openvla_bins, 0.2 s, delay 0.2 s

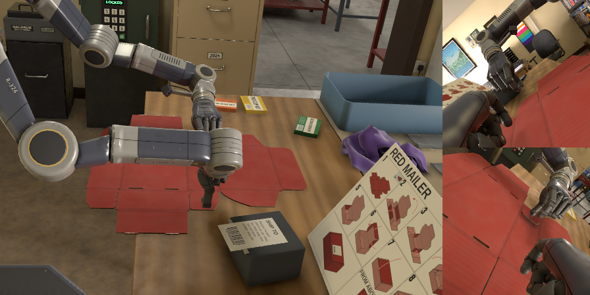R -39 105 1124, -10 81 58, -8 -59 80, 31, tips 15 15 107, 16 78 107, 6 44 74, -10 40 66, -22 39 60. L -56 5 1311, -1 100 -7, -14 7 99, 30, tips 16 -16 107, 16 -78 107, 6 -44 74, -10 -40 66, -21 -39 60. Base. Camera 675, 9 -87 -49

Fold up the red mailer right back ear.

128 129 128 128 128 128 81 128 128 128 128 128 128 128 128 128 128 128 128 128 128 128 128 128 128 128 128 128 83 128 128 128 128 128 128 128 128 128 128 128 128 128 128 128 128 128 128
